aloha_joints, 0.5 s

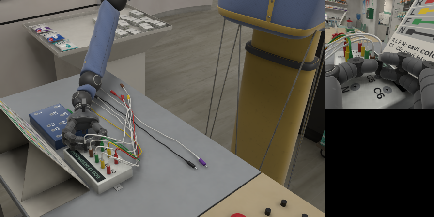R joints 30 50 -70 83 13 31 140, 816 -204 71, 59 81 -4, 81 -58 4, 4, tips 0 -14 159, 15 11 160, -15 12 160. Torso joints 927. Base. Camera 1382 607 836, -64 -55 -54, -67 75 3
[0.531, 0.869, -1.222, 1.450, 0.224, 0.535, 2.445, 0.02, 0.000, -0.014, 0.159, 0.015, 0.011, 0.160, -0.015, 0.012, 0.160, 0.927, 0.000, 0.000, 0.000]

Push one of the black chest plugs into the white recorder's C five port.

[0.529, 0.868, -1.221, 1.448, 0.227, 0.539, 2.446, 0.10, 0.000, -0.020, 0.159, 0.015, 0.018, 0.160, -0.015, 0.018, 0.160, 0.927, 0.000, 0.000, 0.000]
